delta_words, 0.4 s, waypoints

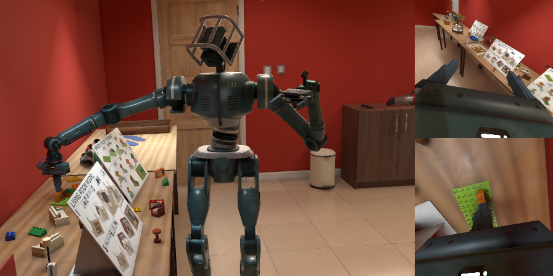R -691 611 1776, 1 100 0, -98 1 18, 0. L 292 240 1596, -65 22 -73, -75 -3 66, 110. Base. Camera 672, -1 22 98, 100 4 0

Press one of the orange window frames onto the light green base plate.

R down 1 tipaway 0 L left 2 up 1 near 1 tipaway 0 B500500500
